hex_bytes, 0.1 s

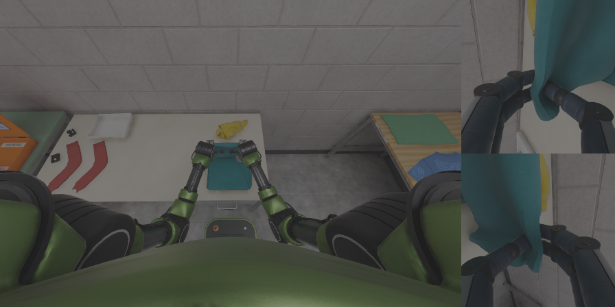R 73 807 492, -2 57 82, -1 -82 57, 2, tips 0 -15 143, 12 4 146, -12 4 147. L -119 806 487, -2 57 82, 2 82 -57, 2, tips 0 12 143, 12 -7 147, -12 -6 146. Base. Head 0 62. Camera 1824, 0 88 47, 100 0 0

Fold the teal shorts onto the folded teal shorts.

7FE76C7D4800800800FF18008008008008008008008008008038997CF81A802800FFF800800800800800800800800800800800800800800
